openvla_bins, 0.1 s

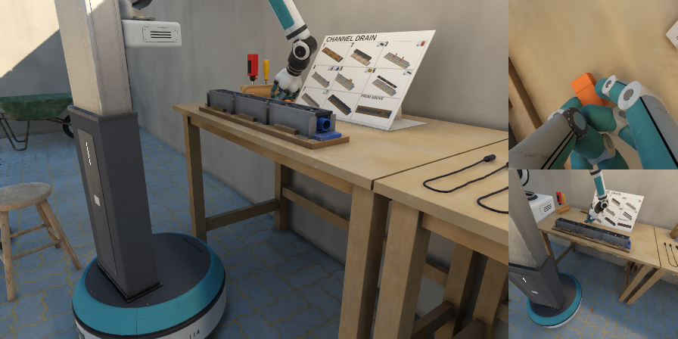R 100 -276 1350, -30 58 76, 39 80 -46, 18, tips 0 29 98, 16 -5 150, 5 -10 115, -6 -9 116, -16 -5 150. Base. Camera 1100, -1 -94 -34

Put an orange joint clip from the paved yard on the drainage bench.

128 129 129 128 128 128 29 128 128 128 128 128 128 128 128 128 128 128 128 128 128 128 128 128 128
